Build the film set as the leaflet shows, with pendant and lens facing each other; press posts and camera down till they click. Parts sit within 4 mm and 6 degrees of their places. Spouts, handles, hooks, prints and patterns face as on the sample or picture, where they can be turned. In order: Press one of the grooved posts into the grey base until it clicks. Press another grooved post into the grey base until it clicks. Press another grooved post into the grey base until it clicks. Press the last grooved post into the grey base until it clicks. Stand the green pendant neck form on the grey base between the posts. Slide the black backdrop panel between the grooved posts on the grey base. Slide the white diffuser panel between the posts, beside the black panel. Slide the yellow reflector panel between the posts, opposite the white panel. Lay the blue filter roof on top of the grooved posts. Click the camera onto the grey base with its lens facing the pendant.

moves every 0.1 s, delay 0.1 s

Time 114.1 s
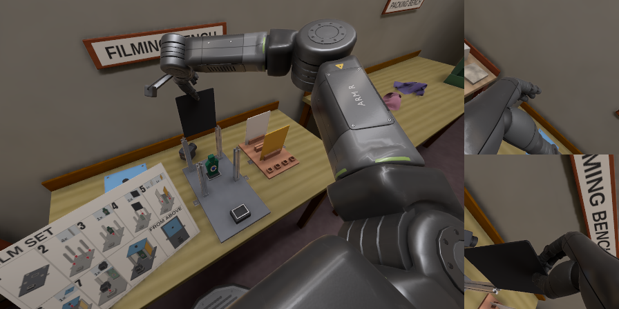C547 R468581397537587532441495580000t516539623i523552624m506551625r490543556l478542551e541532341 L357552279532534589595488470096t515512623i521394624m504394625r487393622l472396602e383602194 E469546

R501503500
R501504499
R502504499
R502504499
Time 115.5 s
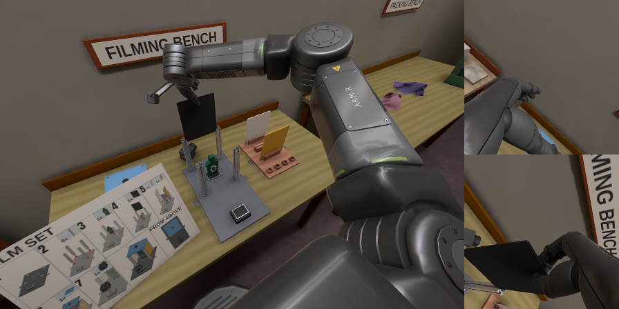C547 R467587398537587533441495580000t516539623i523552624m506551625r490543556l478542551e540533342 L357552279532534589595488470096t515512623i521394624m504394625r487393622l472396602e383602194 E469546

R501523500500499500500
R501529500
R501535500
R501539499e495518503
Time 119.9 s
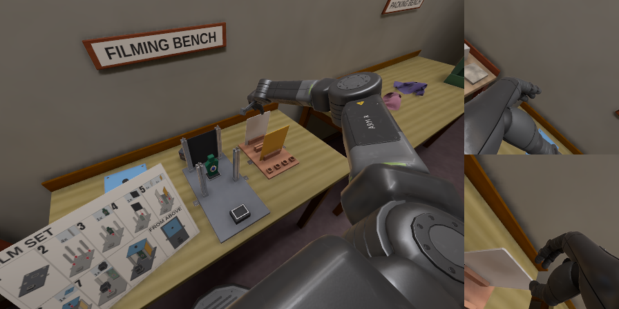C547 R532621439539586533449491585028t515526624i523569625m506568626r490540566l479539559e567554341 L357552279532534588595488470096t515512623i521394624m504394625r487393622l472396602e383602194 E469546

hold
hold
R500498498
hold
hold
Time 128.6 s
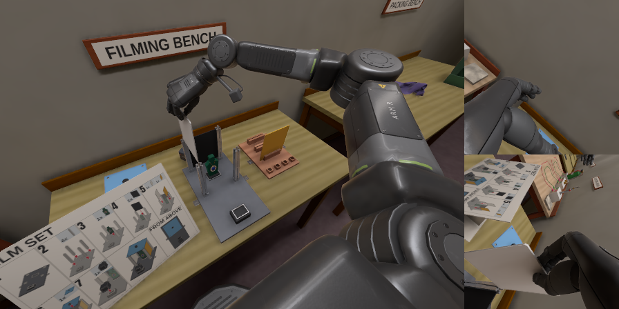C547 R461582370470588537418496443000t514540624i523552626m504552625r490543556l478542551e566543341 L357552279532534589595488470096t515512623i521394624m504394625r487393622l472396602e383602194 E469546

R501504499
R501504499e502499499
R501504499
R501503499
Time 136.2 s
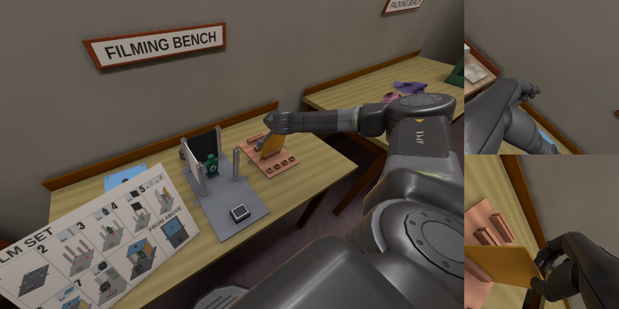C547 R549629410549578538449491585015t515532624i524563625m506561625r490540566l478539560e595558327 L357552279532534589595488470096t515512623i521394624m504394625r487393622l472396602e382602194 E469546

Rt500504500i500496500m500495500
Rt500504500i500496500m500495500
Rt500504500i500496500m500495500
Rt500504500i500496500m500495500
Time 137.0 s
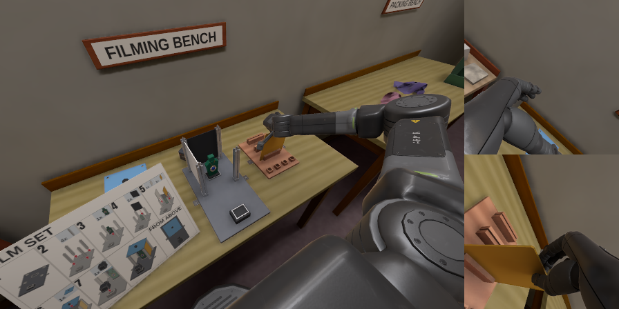C547 R549631410549578538448491585001t515538625i524554625m506554626r490540566l478539560e594559328 L357552279532534589595488470096t515512623i521394624m504394625r487393622l472396602e382602194 E469546

R500498499t501517494i498495497m499490496r500500497l501500497
R500492499t502521491i497492496m499489494
R500484499t502520492m499489494r500500497
R499473499m499488494r500500497l501500497
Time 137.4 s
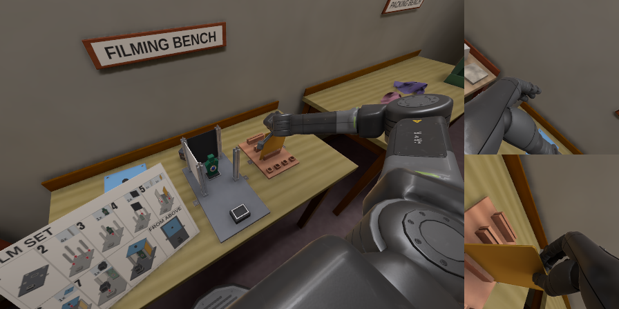C547 R549630410549578538448491585000t515540624i523553625m506553626r491540564l479539557e594558327 L357552279532534589595488470096t515512623i521394624m504394625r487393622l472396602e382602194 E469546

R499466500501501500500
R500469500r500500497
R500478499500500500500m499490495r500500497l500500498
R500488500
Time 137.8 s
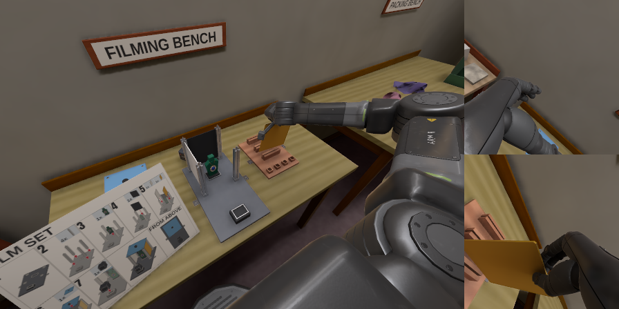C547 R549618410549578538449490585000t515540624i523553625m505552626r491540560l480539555e597556326 L357552279532534589595488470096t515512623i521394624m504394625r487393622l472396602e382602194 E469546

hold
Rr499501498l500501498
R500499499
R499498499
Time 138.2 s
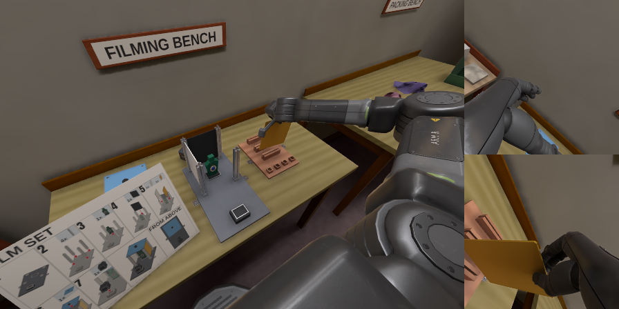C547 R549616410549578538449491585000t515540624i523553625m504552626r490540558l479539552e598556325 L357552279532534589595488470096t515512623i521394624m504394625r487393622l472396602e382602194 E469546

R496493500500497500500
R490488501500493500500t501519493r500502499l500501499
R478482503500488500500
R464479505500483499500e491491507 Le500499500
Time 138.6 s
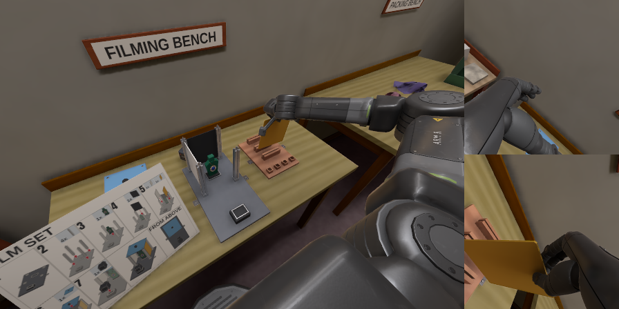C547 R545612411546578543441491580000t515540624i523553625m504552626r490542557l479541551e598555325 L357552279532534589595488470096t515512623i521394624m504394625r487393622l472396602e382602194 E469546

R456477506499481499500
R455478505499481500500
R457479502499481500500
R461480499500481499500
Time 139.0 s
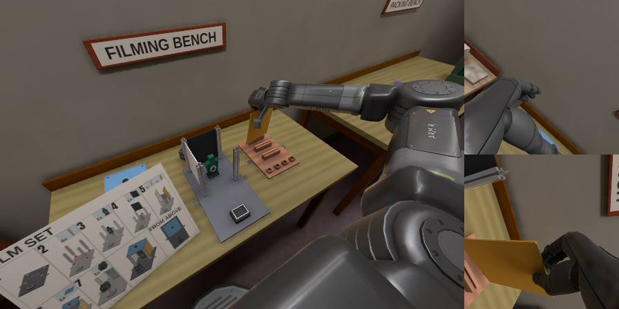C547 R526604413533578552421493561000t515540624i523554625m504552626r490542556l478541551e592551329 L357552279532534589595488470096t515512623i521394624m504394625r487393622l472396602e382602194 E469546

R467480495500482499500
R472481491500482500500
R476481487500481500500
R479480484500481500500e501489498
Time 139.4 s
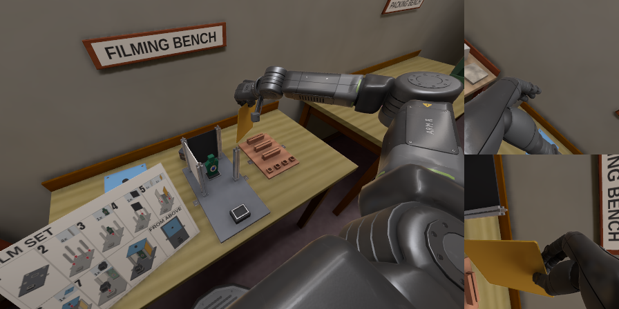C547 R514597411521578559409493541000t515540624i523554625m504552626r490542556l478541551e590549331 L357552279532534589595488470096t515512623i521394624m504394625r487393622l472396602e382602194 E469546

R482479482499481499500e504489496
R483478480499481499500
R484479480500481499500t500518492r500501499l500501500
R485479480500481499500
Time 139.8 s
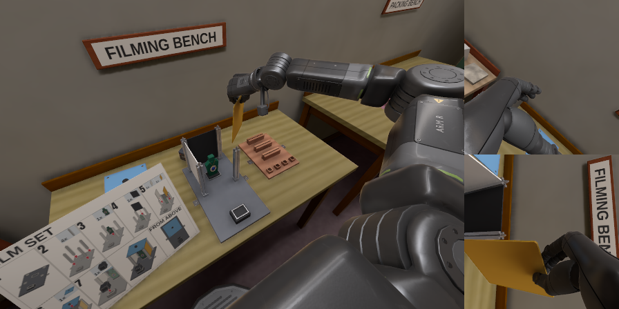C547 R504588403503578562401495511000t515540624i523554625m504552626r490542556l478541551e591545329 L357552279532534589595488470096t515512623i521394624m504394625r487393622l472396602e382602194 E469546

R487479480500482499500
R488480481500482499500
R490483484500481499500
R492485486500481499500
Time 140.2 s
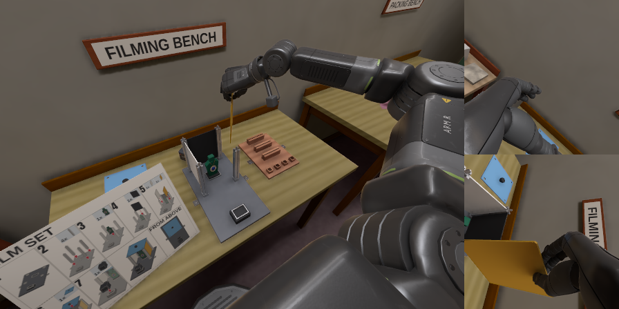C547 R499581396490578562401496488000t515540624i523554625m504552626r490543556l478542551e592544329 L357552279532534589595488470096t515512623i521394624m504394625r487393622l472396602e382602194 E469546

R493489488500481499500
R495491491500481499500
R496494493500481499500
R498495495500481499500
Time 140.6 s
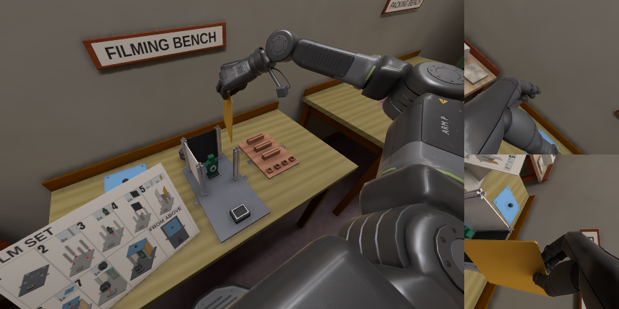C547 R496576392475578557408498462000t515540624i523554625m504552626r490543556l478542551e591545330 L357552279532534589595488470096t515512623i521394624m504394625r487393622l472396602e382602194 E469546

R499497496500482499500e491500506
R500499498500484500500e492500505
R500501499501488500500
R500503499501493500500
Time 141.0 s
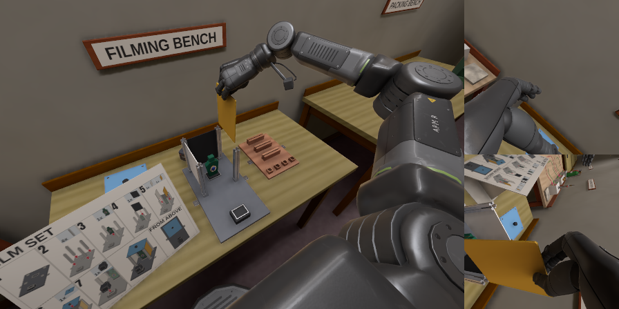C547 R495576390461578549421499439000t515540624i523554625m504552626r490543556l478542551e587546332 L357552279532534589595488470096t515512623i521394624m504394625r487393622l472396602e383602194 E469546

R500504499
R501505499
Rt499518493m501490494
R501501499
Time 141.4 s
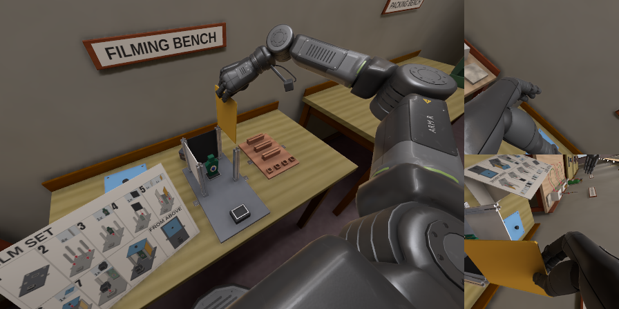C547 R495578390460578548422499437000t515540624i523554625m504552626r490543556l478542551e586547333 L357552279532534589595488470096t515512623i521394624m504394625r487393622l472396602e383602194 E469546

hold
hold
R500502500499500499500
R500505500
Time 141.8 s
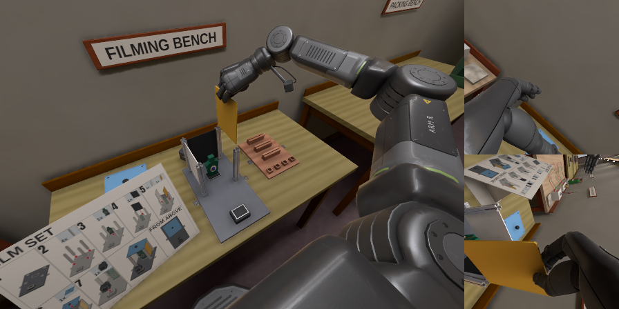C547 R495579390460578548422499437000t514540624i523553625m506552626r490543556l478542551e587547333 L357552279532534589595488470096t515512623i521394624m504394625r487393622l472396602e383602194 E469546

R499507499499501500500
R500506499
R500503499
hold
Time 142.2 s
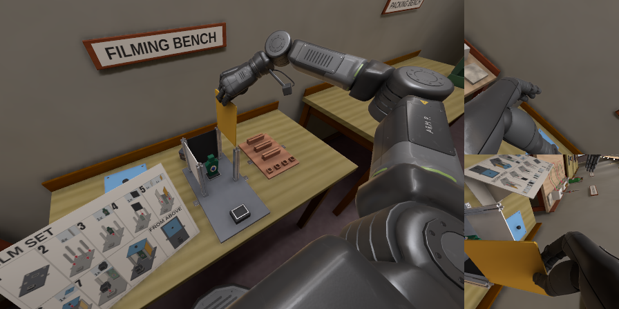C547 R494582390461579547422498438000t514540624i523553625m506552626r490543556l478542551e586548333 L357552279532534589595488470096t515512623i521394624m504394625r487393622l472396602e383602194 E469546

hold
R501499499
hold
hold
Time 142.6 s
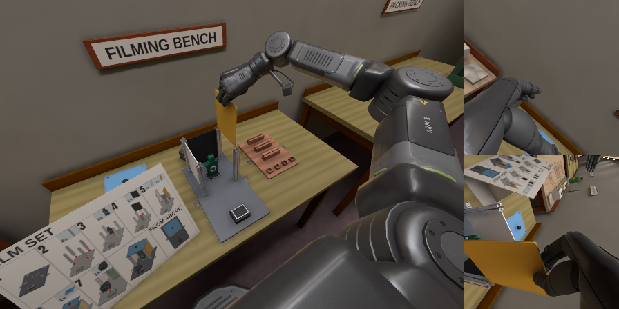C547 R494582390461579547422498438000t514540624i523553625m506552626r490543556l478542551e586548333 L357552279532534589595488470096t515512623i521394624m504394625r487393622l472396602e383602194 E469546

R501499499
hold
hold
hold
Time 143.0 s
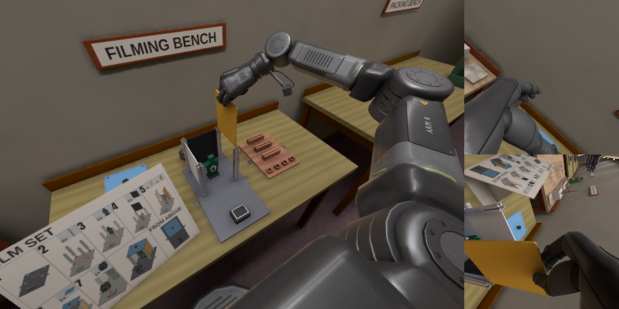C547 R494582390461579547422498438000t514540624i523553625m506552626r490543556l478542551e586548333 L357552279532534589595488470096t515512623i521394624m504394625r487393622l472396602e383602194 E469546

hold
R500499499500501500500
R500500499
R500502499
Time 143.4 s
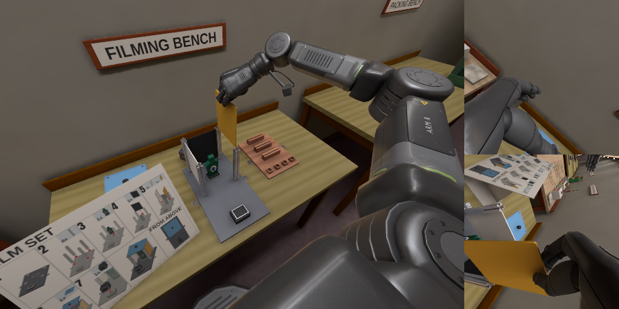C547 R494582390461579547421498439000t514540624i523553625m506552626r490543556l478542551e587548333 L357552279532534589595488470096t515512623i521394624m504394625r487393622l472396602e383602194 E469546

R500504499
R501505499
R501504499
R501504499
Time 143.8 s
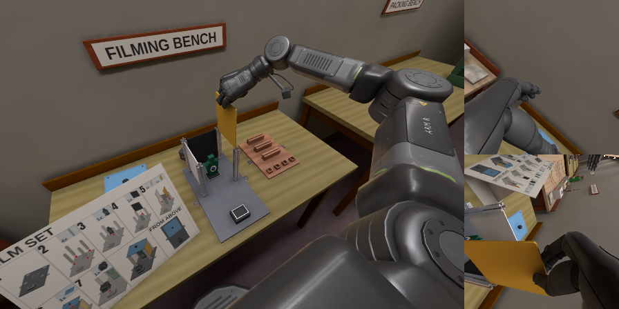C547 R494585390461579548421498439000t514540624i523553625m506552626r490543556l478542551e587549333 L357552279532534589595488470096t515512623i521394624m504394625r487393622l472396602e383602194 E469546

R500503499
hold
hold
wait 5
R500505500
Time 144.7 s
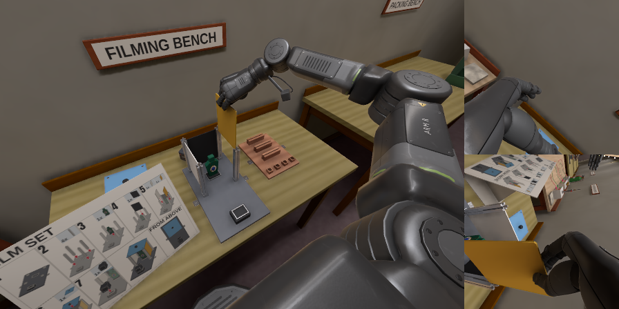C547 R494586390461579547421498439000t514540624i523553625m506552626r490543556l478542551e587549333 L357552279532534589595488470096t515512623i521394624m504394625r487393622l472396602e383602194 E469546

R500514500
R500523500e500505500
R501529499e501507500
R501534499e500510501
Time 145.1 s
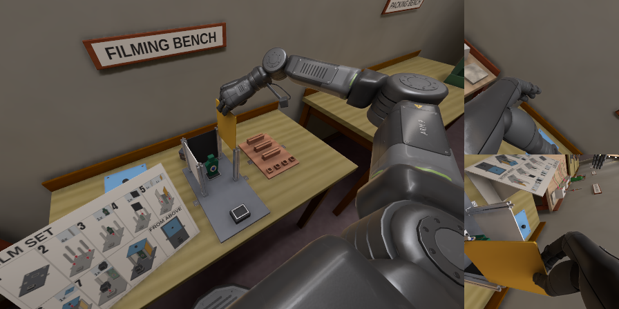C547 R494593390461579547421498439000t514540624i523553625m506552626r490543556l478542551e587551333 L357552279532534589595488470096t515512623i521394624m504394625r487393622l472396602e383602194 E469546

R501539499e499512501
R500541499e497513502
R500540499e496515502
R500540499e495516502
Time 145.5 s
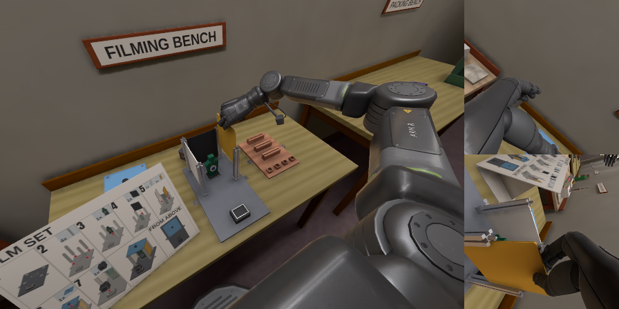C547 R494612390461579547421498438000t514540624i523553625m506552626r490543556l478542551e586557334 L357552279532534588595488470096t515512623i521394624m504394625r487393622l472396602e382602194 E469546

R500537500e496514501
R501530499e494512503
R501521499
R500511499
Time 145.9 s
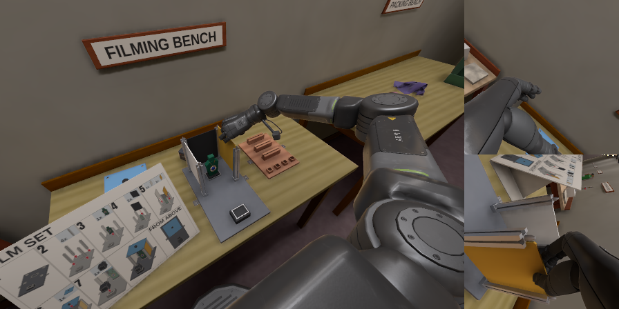C547 R494625390461579547421498438000t514540624i523553625m506552626r490543556l478542551e584563334 L357552279532534589595488470096t515512623i521394624m504394625r487393622l472396602e383602194 E469546

R500509499
R500503500
hold
hold
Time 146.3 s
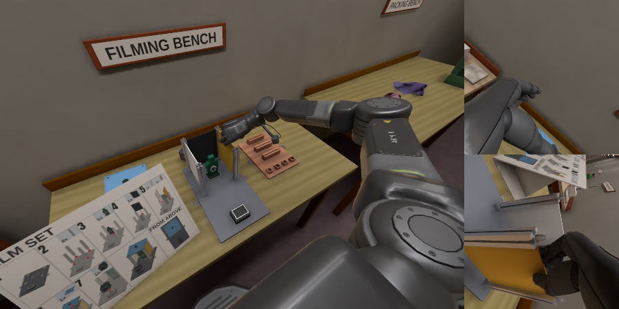C547 R494628390461579547421498439000t514540624i523553625m506552626r490543556l478542551e583564335 L357552279532534589595488470096t515512623i521394624m504394625r487393622l472396602e383602194 E469546

R500500499t500509497i500496499m500495498 L499502500498498501500
Rt501500500i500499500m500499500 L497505500495496503500
Rt500499500i500501500m500501500 L497508501491493505500
Rt500499500i499502500m500502500 L497509501488491506500
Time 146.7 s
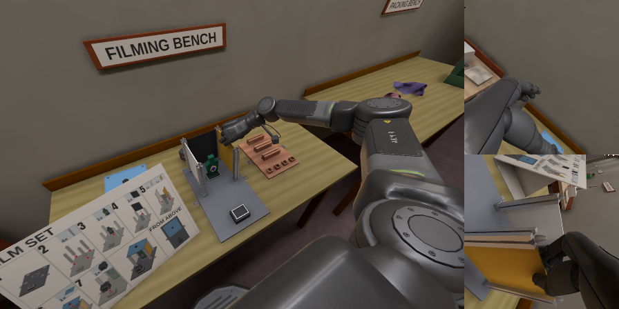C547 R494628390461579548421498439000t515538624i523554625m506552626r490543556l478542551e583564335 L356554280527539588596489475096t515512623i521394624m504394625r487393622l472396602e382601193 E469546

Rt499499500i500503500m500503500 L498509502486490507500
R501499500t500498500i500503500m500503500 L498508502485490507500
R500489500t500492499i500508500m500510499r500499504l500499503 L498509502484490506500
R500477500i500506500 L497509501485490505500
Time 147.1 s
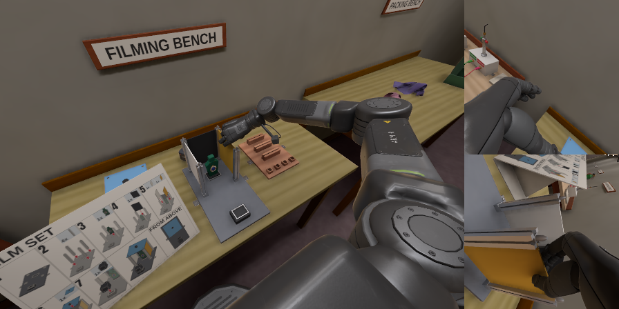C547 R494628390461579547421498438005t515536625i523557625m506555626r490543556l478542551e583564335 L354559280510558580599496490096t515512623i521394624m504394625r487393622l472396602e378594190 E469546

R500466499t500495500i501505500r500498507l501498506 L497508501489492504500
R501459499l500499504e505483499 L498507500492494503500
R501462499r500500504l500500503e504485499 L499504500496497501500
R500471499r500500502l500500502e503489499
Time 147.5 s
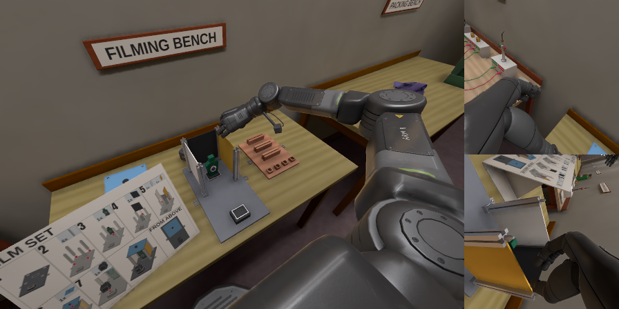C547 R494612390461579548421499439018t515530624i524563625m506564625r490541563l478540557e586557334 L352563281499570571600500502096t515512623i521394624m504394625r487393622l472396602e374586191 E469546

R500484499r500500502e501493500 L500499499
Re501498499 L500499499500500500500
Rr500500502l501500501
Rr500499501
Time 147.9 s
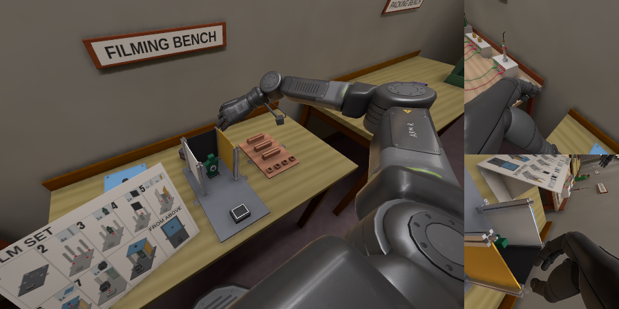C547 R494607390461579548421498439018t515530624i524563625m506564625r490541565l478540558e586555333 L352563280499570571600500502096t515512623i521394624m504394625r487393622l472396602e374585191 E469546

L501499499
Rl500499501
R500499499 L501498498
L501498498
hold
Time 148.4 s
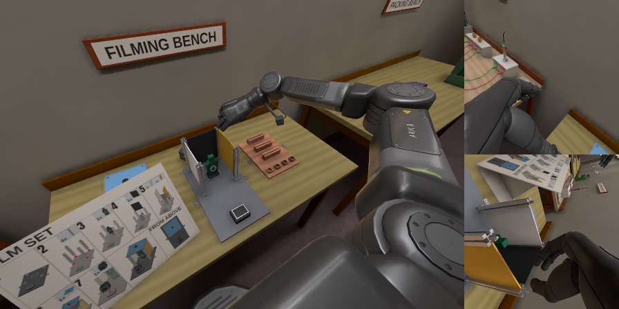C547 R494607390461579547421498439018t515530624i524563625m506564625r490540566l479539559e586556333 L352563280499570571600500502096t515512623i521394624m504394625r487393622l472396602e374585191 E469546

L501498499
hold
hold
B501500497
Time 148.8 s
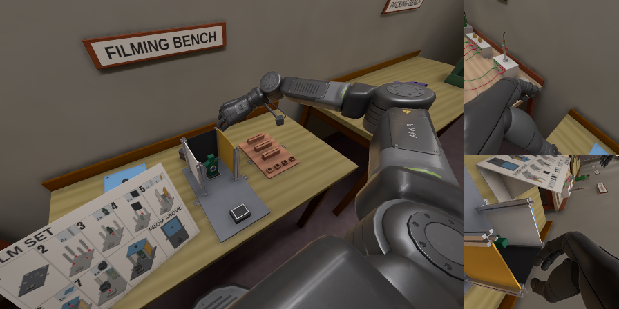C547 R494607390461579547421498439018t515530624i524563625m506564625r490540566l479539560e586556333 L352562280499570571600500502096t515512623i521394624m504394625r487393622l472396602e374585191 E469546

B506502488
B513504474
B520505459
B526506446
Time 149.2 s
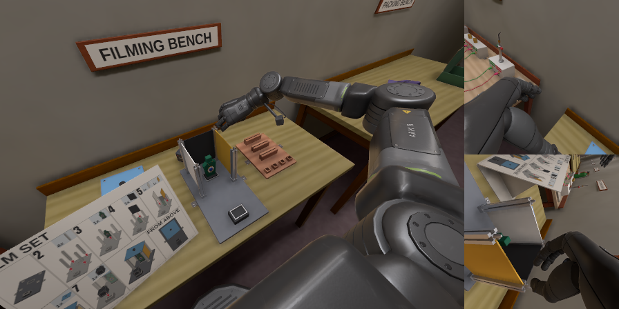C546 R494607390461579548421498439018t515530624i524563625m506564625r490540566l479539560e585556335 L352562280499570571600500502096t515512623i521394624m504394625r487393622l472396602e373585192 E469546

B532508436
B535509429
B536508426
B537508425
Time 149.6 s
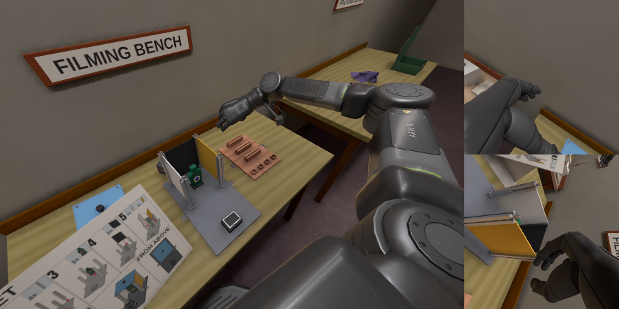C547 R494607390461579548421498439018t515530624i524563625m506564625r490540566l479539560e586556334 L352562280499570571600500502096t515512623i521394624m504394625r487393622l472396602e374585191 E469546

B536508427
B532507434
B528506442
B522506455
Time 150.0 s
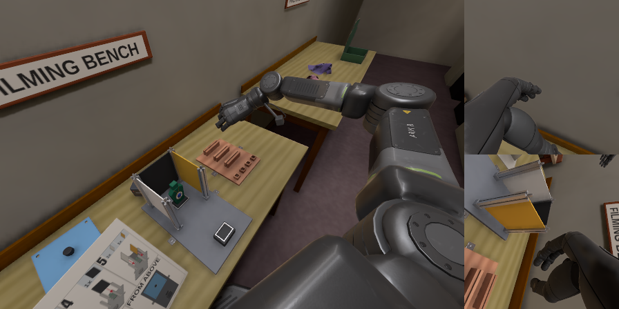C547 R494608390461579547421498439018t515530624i524563625m506564625r490540566l479539560e588556332 L352563280499571571600500502096t515512623i521394624m504394625r487393622l472396602e373585194 E469546

B515504468
B508502483
hold
hold
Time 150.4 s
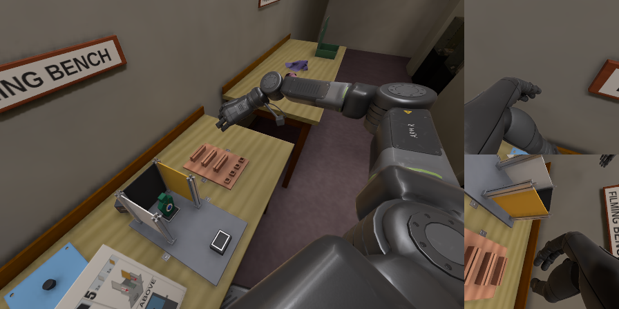C547 R495608390461579547421498438018t515530624i524563625m506564625r490540566l479539560e587555332 L353562280499571571600500502096t515512623i521394624m504394625r487393622l472396602e375585190 E469546

hold
hold
hold
hold
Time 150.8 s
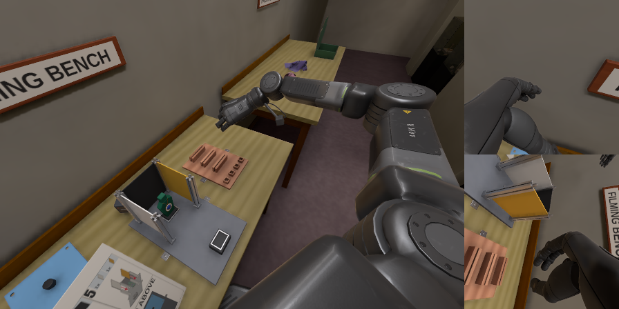C547 R494607390461579548421498439018t515530624i524563625m506564625r490540566l479539560e586556334 L352562280499570571600500502096t515512623i521394624m504394625r487393622l472396602e373585191 E469546

hold
hold
hold
E511500
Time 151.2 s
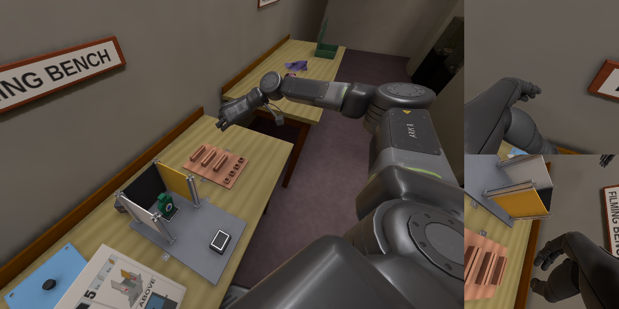C547 R494608390461579547421498439018t515530624i524563625m506564625r490540566l479539560e586556333 L352562280499570571600500502096t515512623i521394624m504394625r487393622l472396602e374585191 E469546

E536500
E568500
E593500
E599500
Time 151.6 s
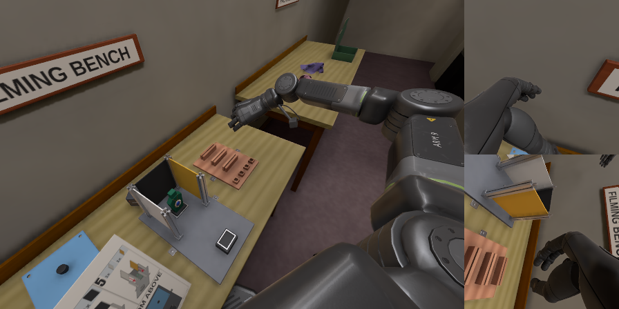C547 R520607389470579553412498452018t515530624i524563625m506564625r490540566l479539560e602556318 L362562303510570570599500486096t515512623i521394624m504394625r487393622l472396602e369585212 E478546

E584500
hold
hold
hold
